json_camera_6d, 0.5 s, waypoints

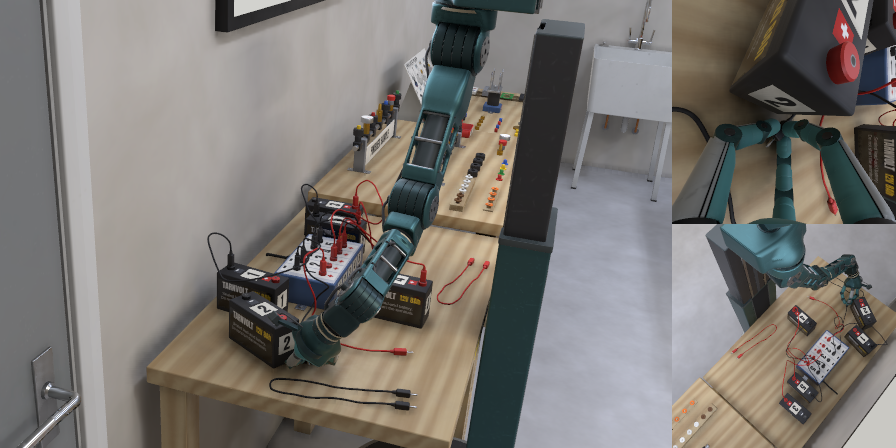R -59 265 1583, -21 40 89, 78 -49 40, 8, tips 0 -14 151, 6 3 151, -13 8 152. Base. Camera 888, 6 -92 -39
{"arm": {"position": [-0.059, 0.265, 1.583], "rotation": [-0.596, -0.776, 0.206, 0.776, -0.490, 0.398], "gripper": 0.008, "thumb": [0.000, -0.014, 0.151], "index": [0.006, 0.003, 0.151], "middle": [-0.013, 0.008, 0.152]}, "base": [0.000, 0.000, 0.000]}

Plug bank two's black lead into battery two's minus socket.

{"arm": {"position": [-0.058, 0.244, 1.574], "rotation": [-0.596, -0.775, 0.209, 0.776, -0.490, 0.398], "gripper": 0.000, "thumb": [0.000, -0.007, 0.148], "index": [0.000, 0.001, 0.148], "middle": [-0.003, 0.001, 0.146]}, "base": [0.000, 0.000, -0.001]}
